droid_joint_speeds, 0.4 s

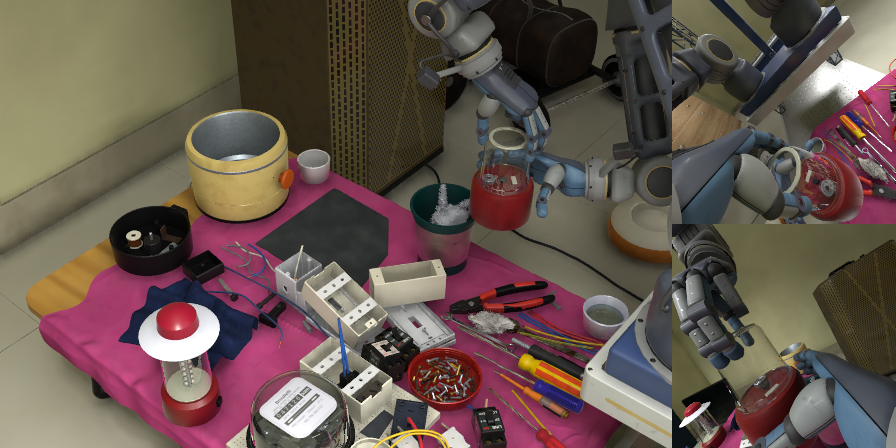R joints 23 74 6 138 -55 -99 53, 574 -49 472, 32 94 -14, 95 -31 6, 81, tips 12 -29 92, 18 109 91, 3 106 94, -11 107 91. L joints -35 43 -25 97 34 80 -169, 577 -40 550, 0 0 -100, 96 29 0, 55, tips 8 -7 104, 21 -74 106, 7 -76 105, -8 -37 47. Torso joints 165. Camera 26 912 1300, 52 -57 -63, -75 -66 -2

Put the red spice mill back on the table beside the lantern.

[0.05, -0.01, -0.07, 0.01, -0.09, -0.01, 0.02, 0.00, -0.001, 0.001, -0.002, 0.000, 0.000, 0.000, 0.000, 0.000, 0.000, 0.000, 0.000, 0.000, 0.08, -0.01, 0.07, 0.00, -0.02, -0.02, 0.05, 0.50, 0.003, -0.001, 0.002, 0.000, 0.000, 0.000, -0.001, 0.001, -0.003, 0.000, 0.000, 0.000, 0.001]
